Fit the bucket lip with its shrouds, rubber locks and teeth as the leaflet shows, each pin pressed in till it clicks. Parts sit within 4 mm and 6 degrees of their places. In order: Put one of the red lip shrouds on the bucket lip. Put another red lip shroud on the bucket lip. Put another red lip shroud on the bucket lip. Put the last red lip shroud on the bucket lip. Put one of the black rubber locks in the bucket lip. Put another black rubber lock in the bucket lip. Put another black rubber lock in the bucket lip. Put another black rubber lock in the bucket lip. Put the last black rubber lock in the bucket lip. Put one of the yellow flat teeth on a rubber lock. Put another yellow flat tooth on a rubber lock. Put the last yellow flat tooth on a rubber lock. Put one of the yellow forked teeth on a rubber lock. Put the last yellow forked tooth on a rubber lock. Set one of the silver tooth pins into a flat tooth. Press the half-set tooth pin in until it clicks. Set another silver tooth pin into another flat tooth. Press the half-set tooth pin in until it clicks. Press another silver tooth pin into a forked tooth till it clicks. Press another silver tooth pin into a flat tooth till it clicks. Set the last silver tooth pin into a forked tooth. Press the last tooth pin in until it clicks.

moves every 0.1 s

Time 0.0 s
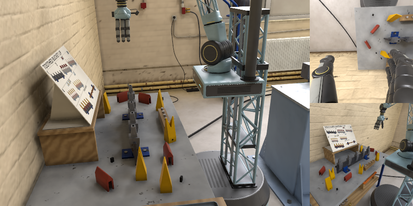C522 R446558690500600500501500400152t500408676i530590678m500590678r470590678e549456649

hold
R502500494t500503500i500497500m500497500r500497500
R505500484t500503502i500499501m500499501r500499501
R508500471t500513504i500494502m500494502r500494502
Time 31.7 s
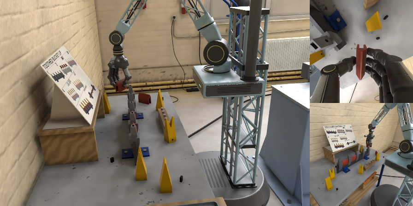C522 R439620646499600501412499547021t500476676i530520678m500520678r470520678e518467643

R505455466499482500500
R512463461499482500500
R519473456499482499500
R525486453500482499500
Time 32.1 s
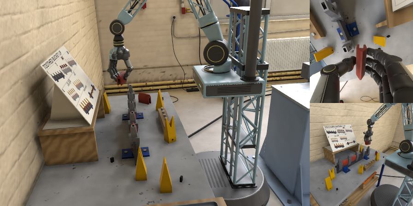C522 R443606631499600500403499524021t500476675i530520678m500520678r470520678e530460638

R527494453500482499500
R528502455500482500500
R524509459499483500500
R517521472499487500500
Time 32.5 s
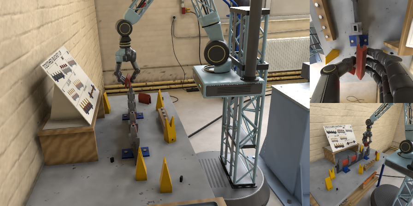C522 R454607613499600501400499500021t500476675i530520678m500520678r470520678e536458632

R509528485499491499500
R503528496
R500520499
R501510499500500500500
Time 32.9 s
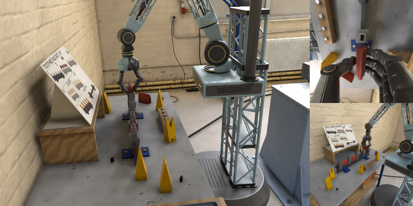C522 R456617609500600500400500492021t500476675i530520678m500520678r470520678e528461632

hold
hold
hold
hold
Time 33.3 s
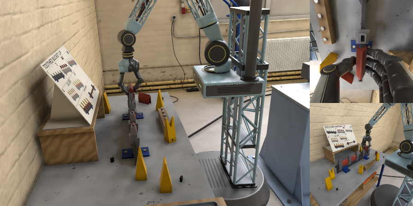C522 R456619609500600500400500491021t500476675i530520678m500520678r470520678e527461632

R499499500499500501500
R499501500499500502500
R500502501
R501502500500500501500
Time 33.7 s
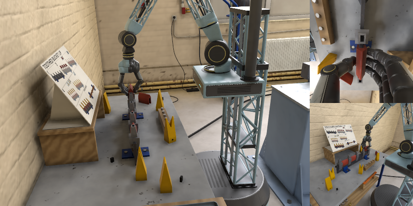C522 R456620609498600499400498491021t500476675i530520678m500520678r470520678e527461632

R500503500
R500506500
R500509500
R500510500
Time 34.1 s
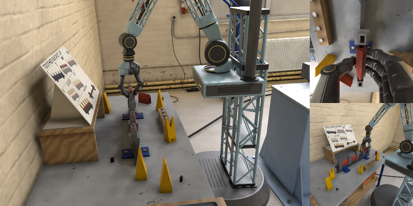C522 R456623609498600499400498492021t500476675i530520678m500520678r470520678e525462632

R500511500
R500512500
R500512500
R500512500
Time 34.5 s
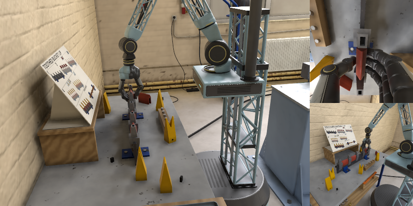C522 R456629608498600499400498491021t500476675i530520678m500520678r470520678e520465632

R501510500
R500508500
R500505500
R500503500
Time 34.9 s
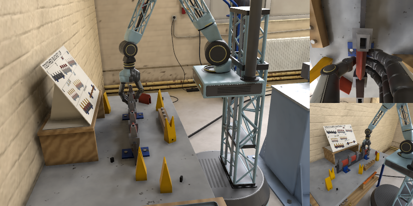C522 R456633609498600499400498491021t500476675i530520678m500520678r470520678e517467631

R501501500
hold
hold
Ri500484495m500485494r500484495
hold
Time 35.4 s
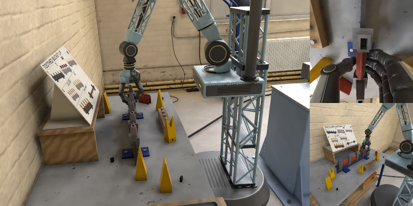C522 R456633608498600499400498491021t500476675i530520678m500520678r470520678e516467631

R500500500t500514495i500492497m500492497r500492497
Rt500499500i500500499m500499500r500500499
R500501500m500501500r500501500
Ri500501500
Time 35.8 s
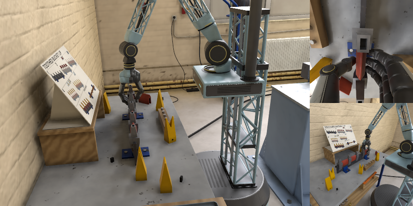C522 R456633608498600499400498491024t500474676i530521678m500522678r470522678e516467631

R500502501t500500499m500501500r500501500
Rt500499500i500501500m500501500r500501500e498502504
Rt500496500i500505500m500505500r500505500
R500500500t500492500i500510500m500509500r500508500
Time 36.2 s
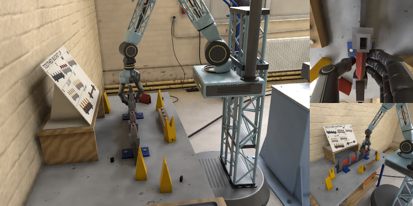C522 R456634609498600499400498491030t500472676i530524678m500525678r470525678e515467632

R501494499t500492500i500508500m500507500
R501486499t500496500
R500475501t500499500i500501500
R500467501t500501500
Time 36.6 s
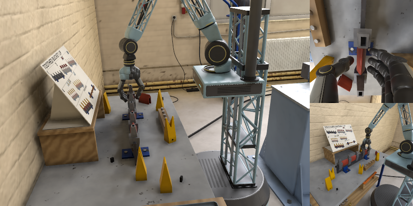C522 R456627609498600499400497491041t500466676i530531678m500530678r470530678e520465632

R500460504500497500500
R501456511500493500500
R501462524500488499500
R503475540500484499500
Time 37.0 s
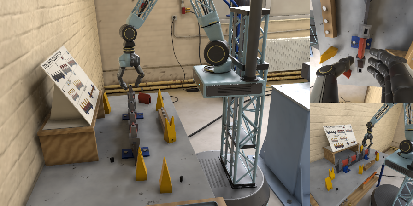C522 R456611615498600499402498480040t500467676i530531678m500530678r470530678e534459634

R504487552501482499500
R507490557501482499500
R509491556501482499500
R511495554501481499500
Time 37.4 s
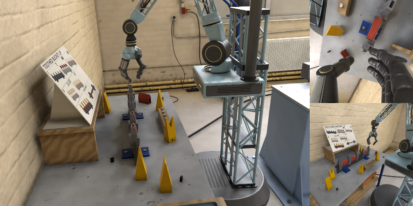C522 R459607637498600499410498456040t500467676i530531678m500530678r470530678e541457640

R513508549501481499500
R516526541501481500500
R518540532501482500500
R520546526501482499500
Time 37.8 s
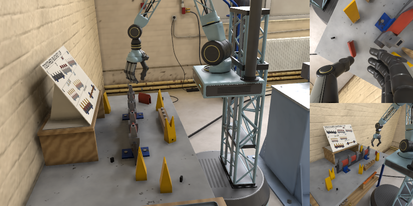C522 R465618653499600499425499434040t500467676i530531678m500530678r470530678e540458648

R518544522501484499500
R516540519501486500500
R513532515500489500500e484512522
R510523511500491500500e488510518
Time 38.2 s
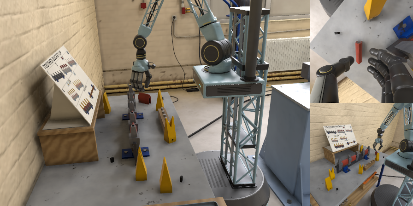C522 R471633660500600499438500421040t500467676i530531678m500530678r470530678e531464658

R506514508501494500500e493506511
Re496502503
hold
R500500500
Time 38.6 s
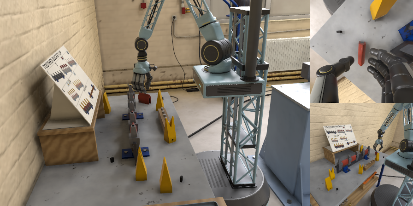C522 R472636661500600500441500419040t500467676i530531678m500530678r470530678e529466661

hold
R500502500
R500508500
R499517500
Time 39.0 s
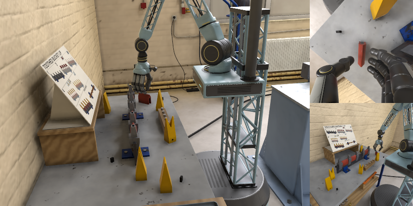C522 R472638662500600500441500419040t500467676i530531678m500530678r470530678e527466661

R499526500
R499530500
R500527499
R500521499
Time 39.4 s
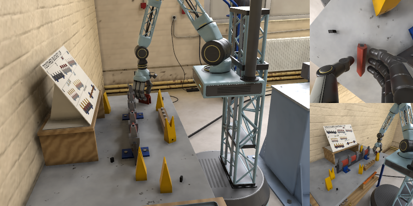C522 R472649661500600500441500419040t500467676i530531678m500530678r470530678e517472663

R500511500500501501500
hold
hold
hold
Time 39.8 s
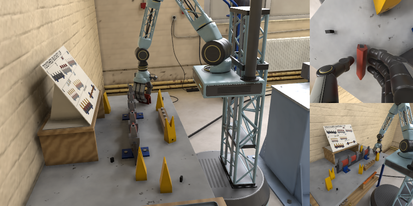C522 R472651661500600500441500419040t500467676i530531678m500530678r470530678e514474663

hold
Rt500503500i500496500m500496500r500496500
Rt500505500i500495500m500494500r500494500
Ri500495500
Rt500505500i500495500m500494500r500494500
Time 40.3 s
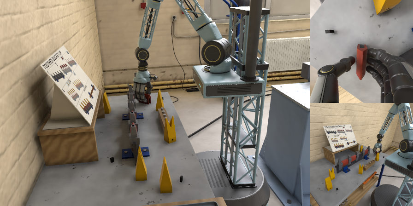C522 R472651661500600500441500419032t500471676i530526678m500525678r470525678e514474663

Rt500505500i500495500m500494500r500494500
Ri500495500m500494500r500494500
Rt500504501i500495500m500500499r500499500
R501500500t500501500i500499500m500498499r500498499
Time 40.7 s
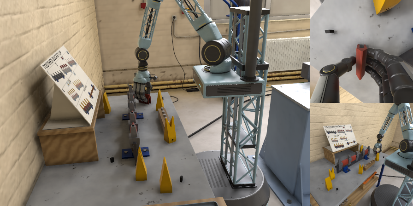C522 R472651661499600500441500419025t500474676i530522679m500522678r470522679e514474663

Rt500510497i500495498m500493498r500493498
Rt500520492i500489496m500487496r500487496
Rt500527487i500485494m500484494r500484494
Rt500526488
R500495500t500527488i500485495m500484495r500484494
R500487499500501500500
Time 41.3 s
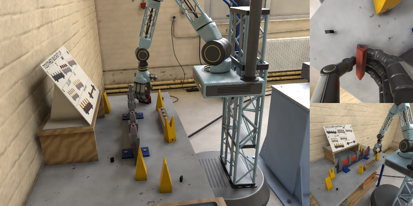C522 R472651661500600500441500419021t500476675i530520678m500520678r470520678e515474663

R499475496500503500500
R498464491500506500500
R496455484500509500500
R494449476500511500500
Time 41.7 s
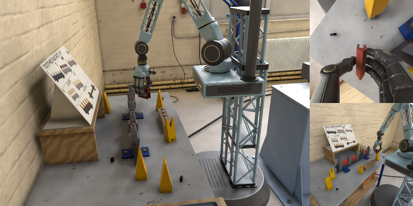C522 R471638658499600500435500424021t500476675i530520678m500520678r470520678e525467659

R492447469500512500500
R491447466500512500500
R491448465499513499500
R491449464499513499500
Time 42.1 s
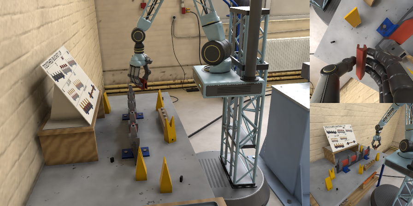C522 R469618645499600501423500436021t500476675i530520678m500520678r470520678e540458646

R488455460499513500500
R484464453500513500500
R482475447499513500500
R481485444499513500500
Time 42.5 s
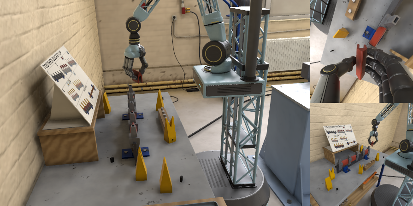C522 R463603628499600501413500451021t500476675i530520678m500520678r470520678e547455636

R484492442499513500500
R490497439500513500500
R495500438500513500500
R499502438499512500500
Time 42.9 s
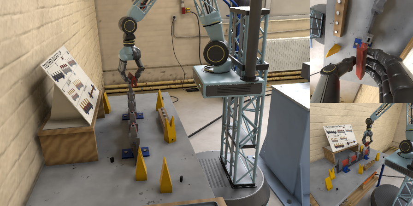C522 R459602607500600501406500466021t500476675i530520678m500520678r470520678e541456631

R500504440499513500500
R501508441499513500500
R500516450499512501500
R500527467499509501500
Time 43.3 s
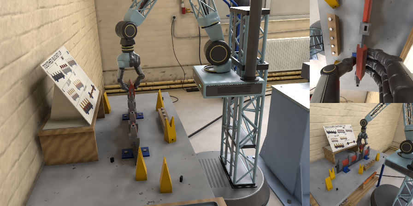C522 R459606580500600501401500485021t500476675i530520678m500520678r470520678e532459624

R500531485499506500500
R500528495499503500500e476511498
R500517499
R501507501
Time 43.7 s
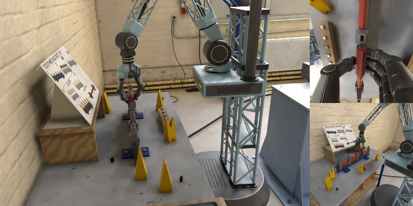C522 R459618576500600500400500491021t500476675i530520678m500520678r470520678e522463622

hold
hold
hold
R499499500500500502500
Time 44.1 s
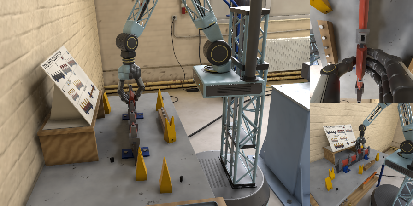C522 R459618576499600500400499491021t500476675i530521678m500520678r470520678e522463622

R499501500500499503500
R500502501
R500502501
R500504500
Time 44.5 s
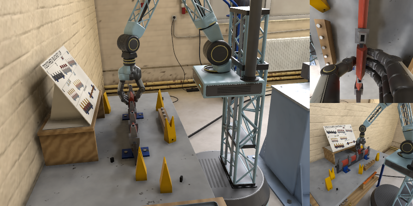C522 R459620576497600500401497490021t500476675i530520678m500520678r470520678e522463621

R500507500
R501509500
R501510501
R501511500
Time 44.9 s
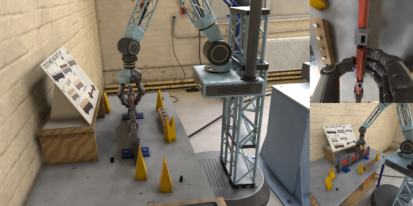C522 R459625576497600500401497490021t500476675i530520678m500520678r470520678e519465620

R500512500
R500513500
R500512500
R500510500
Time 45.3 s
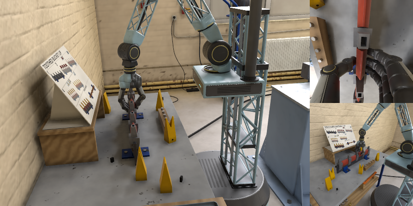C522 R459630576497600500401497490021t500476675i530520678m500520678r470520678e515468619

R500507501
R500505501
R500503500
R500501500500500501500
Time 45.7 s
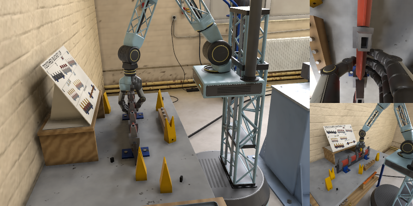C522 R459633576497600500401497490021t500476675i530520678m500520678r470520678e513469618

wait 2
R500500500t500520492i500488496m500488496r500489496
Rt500507498i500496499m500496499r500496499
R500501500t500499500i500501500m500501500r500501500
hold
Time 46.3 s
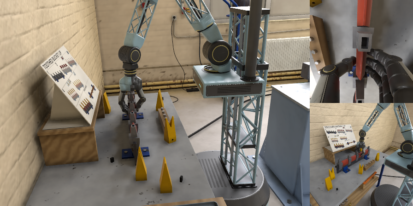C522 R459633577496600500401496490022t500475676i530521679m500521679r470521678e513469617

R500502500i500501500m500501500r500501500
R500502500t500499500i500501500m500501500
Rt500498500i500503500m500503500r500503500
R500498500t500493500i500508500m500508500r500509500
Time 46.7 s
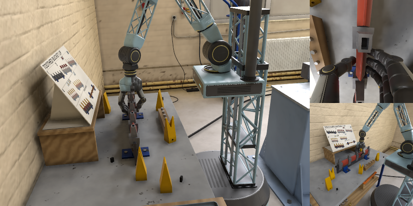C522 R459634576496600500401496490027t500473676i530523679m500523679r470522679e512469617

R500490500t500491500m500508500
R500481500t500494500
R501471500t500499500
R500465499
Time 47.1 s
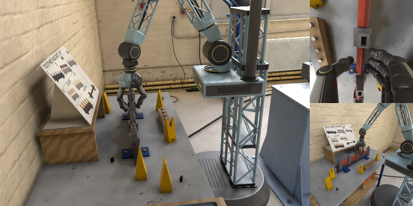C522 R459627576496600500401496490041t500466676i530530679m500530679r470531679e517466619

R495458494500499500500
R490456486500497499500m500500499
R480467473501491500500
R472483462502486500500e480511492
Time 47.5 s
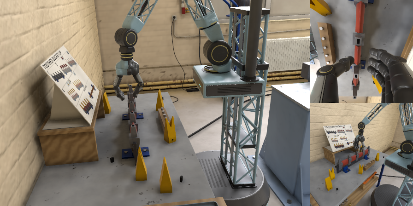C522 R455611571495600500401495485040t500467676i530530679m500530678r470531679e525462620

R469496452503483500500e467518486
R471501449503483501500e465521482
R479502447502484501500
R485504445502484501500
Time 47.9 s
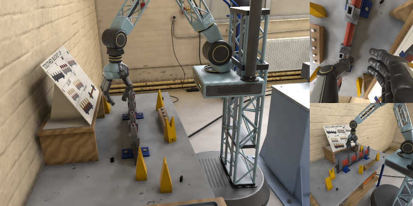C522 R444610552495600503407496463040t500467676i530530679m500530678r470531679e512470613

R491505444502484502500
R497505442503483502500
R501505442503484501500
R502506442502484501500
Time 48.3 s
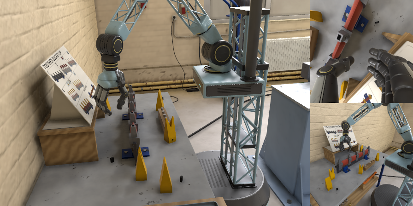C522 R442612529493600506418498443040t500467676i530530679m500530678r470531679e504478601

R502507444502484501500
R503506446502484501500
R503505451502486501500e487521472
R502504458501489501500
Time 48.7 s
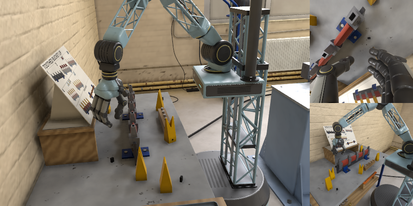C522 R443615507491599507432499427040t500467676i530530679m500530678r470531679e499487588

R502503469501493501500
R501502477
R501502488500499500500
R500500496
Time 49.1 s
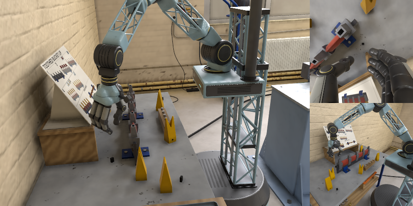C522 R444616497490599508437500422040t500467676i530530679m500530678r470531679e497491581

hold
hold
hold
Rt500504500i500495499m500497500r500495499
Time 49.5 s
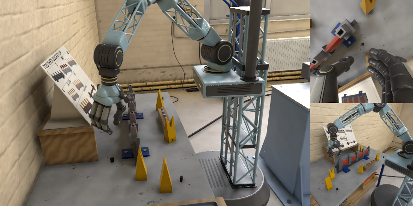C522 R444616497490599508437500422040t500467676i530530679m500530678r470531679e497491582

Rt500505500i500494499m500496500r500494499
Rt500505500i500494500m500496500r500494500
Rt500505500i500495500m500496500r500495500
Rt500505500m500496500r500496500
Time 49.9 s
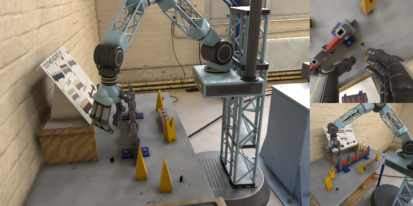C522 R444616497490599508437500422029t500473676i530523678m500526678r470524678e497491582

Rm500496500
Ri500499500m500499500r500499500
Rt500506498i500496499m500498499r500497499
Rt500501500i500499500m500498500r500499500
Rt500503499i500499500m500499500r500499500
Rt500498501i500501501m500499501r500501501
hold
Ri500501500
R500500500
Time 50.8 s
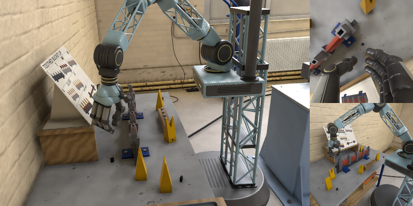C522 R444616497490599508437500422021t500477676i530521678m500521678r470522678e497491582

R499504500
R499508500500499500500
R499512501
R500514501
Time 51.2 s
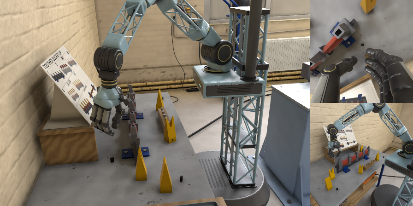C522 R444619497490599508438500422021t500477676i530522678m500521678r470522678e496492581

R500516501
R499518500
R498518500
R498519500
